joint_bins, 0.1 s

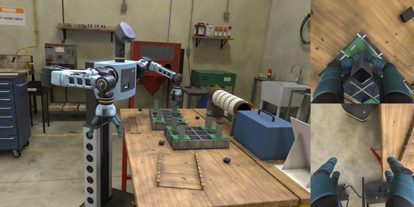R joints 79 118 -77 120 96 -91 -22, 273 -508 213, 0 0 -100, 91 41 0, 112, tips 19 -64 131, 19 64 131, -19 64 131, -19 -64 131. L joints 68 111 -86 116 -90 73 -12, 295 500 117, -1 0 -100, 95 -32 -1, 6, tips 20 10 130, 19 -12 131, -19 -14 131, -19 12 131. Torso joints 773. Base. Camera 820 -1365 619, -34 91 -25, 93 37 6

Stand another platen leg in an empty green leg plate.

128 128 128 128 128 128 128 255 128 128 128 128 128 128 128 128 128 128 128 128 129 130 131 130 130 132 127 54 128 130 129 128 126 129 128 126 129 128 130 129 128 128 128 128
